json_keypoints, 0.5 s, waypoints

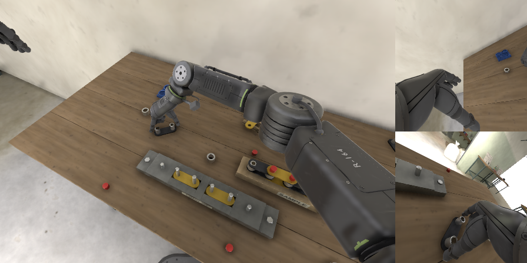R 532 126 25, 0 0 -100, -34 94 0, 55, tips 13 -7 104, 13 85 105, 5 36 62, -9 34 55, -18 33 50. L 476 402 302, 0 0 -100, -100 0 0, 81, tips 13 10 103, 18 -89 104, 3 -90 105, -11 -90 102, -24 -88 86. Base. Head 1 52. Camera 129 4 522, 61 1 -79, 3 -100 0
{"right": {"points": [531.9, 126.3, 145.0, 544.8, 91.1, 25.0, 519.4, 161.7, 25.0], "thumb": [12.8, -6.8, 104.2], "index": [12.9, 85.4, 105.1], "middle": [5.4, 36.2, 62.1], "ring": [-8.6, 34.1, 55.4], "little": [-18.4, 33.2, 49.7]}, "left": {"points": [475.9, 401.7, 421.8, 425.3, 401.6, 301.9, 525.9, 401.6, 301.7], "thumb": [12.6, 10.4, 103.3], "index": [17.7, -89.0, 104.3], "middle": [3.4, -89.5, 105.2], "ring": [-10.5, -90.1, 102.1], "little": [-23.7, -87.9, 85.7]}, "base": [0.0, 0.0, 0.000], "head": [0.026, 0.909]}

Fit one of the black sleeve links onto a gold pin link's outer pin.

{"right": {"points": [531.6, 126.4, 142.0, 543.0, 95.7, 22.0, 520.8, 157.3, 22.0], "thumb": [12.9, 0.2, 104.3], "index": [12.9, 79.1, 105.4], "middle": [5.4, 36.2, 62.2], "ring": [-8.7, 34.1, 55.6], "little": [-18.0, 33.2, 49.2]}, "left": {"points": [475.9, 402.0, 421.7, 425.3, 401.9, 301.8, 525.9, 401.8, 301.6]}, "base": [-0.1, -0.1, 0.000]}
